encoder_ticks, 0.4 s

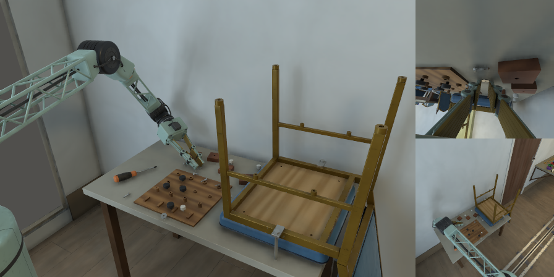R joints 37 76 65 -51 79 -35, 549 -723 26, -75 -39 -53, 46 -89 1, 22. Torso joints 46. Base. Camera -765 -489 803, 88 -19 -44, -24 -97 -6
2473,2917,2785,1463,2949,1649,22,46,0,0,2048

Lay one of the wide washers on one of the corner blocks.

2472,2902,2797,1460,2947,1645,20,46,0,0,2048
